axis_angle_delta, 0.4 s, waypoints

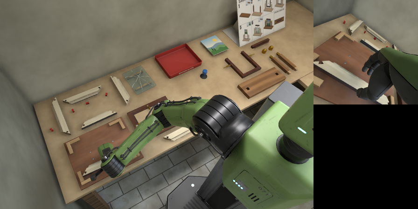R 310 -475 891, -1 -5 -100, -26 -96 5, 44, tips 15 18 124, 24 76 126, 6 76 126, -10 40 66. Base. Camera 393 -52 1922, -37 -40 -84, -75 67 1

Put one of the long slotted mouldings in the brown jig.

position: -0.1 0.0 0.1; rotation: -0.97 0.23 0.02 0.1; gripper: 4.2; thumb: 0.0 0.1 0.1; index: 0.0 -0.1 0.0; middle: 0.1 -0.1 -0.1; ring: 0.0 0.0 0.0
base: 0.0 0.0 0.0
